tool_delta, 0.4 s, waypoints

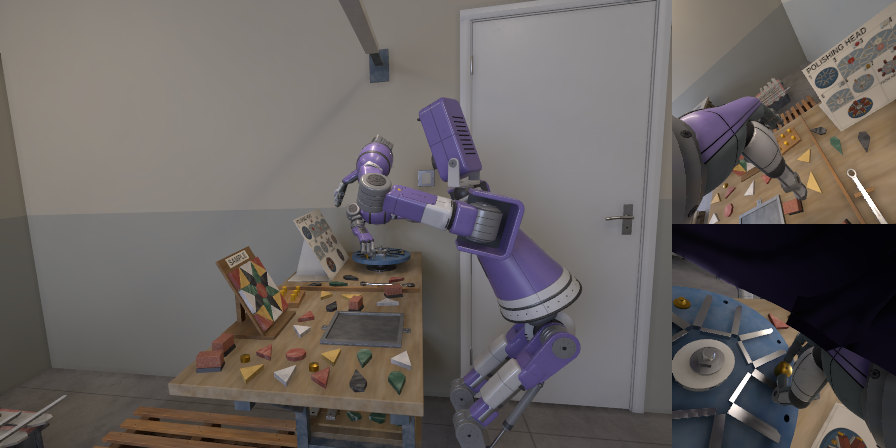R 122 408 1715, 0 100 0, 37 0 -93, 11, tips 17 28 106, 18 63 107, 6 44 72, -10 40 64. L 61 137 1446, 0 100 0, 98 0 -21, 96, tips 15 12 123, 21 -106 124, 4 -106 125, -13 -107 122. Base. Camera 480, -1 15 99, 100 5 0

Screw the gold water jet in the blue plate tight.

R500498500501500585489t501511496i502488495m500500496r500500496 L500500500 B500500500
